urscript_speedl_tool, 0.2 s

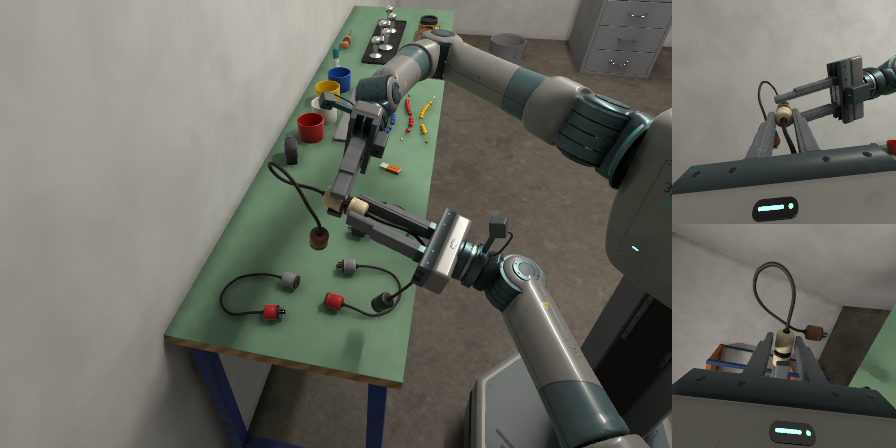R -10 486 572, -30 20 -93, -13 96 25, 40. L 25 497 556, -88 -22 42, 44 -6 90, 31. Camera 829, -2 69 73, 100 3 0

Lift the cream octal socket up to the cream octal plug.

speedl(in_tool([0.068, 0.001, -0.012, -0.02, 0.34, 0.02]), a=5) # right
rq_move(176) # right
speedl(in_tool([0.000, 0.000, 0.000, 0.00, 0.00, 0.00]), a=5) # left
rq_move(214) # left
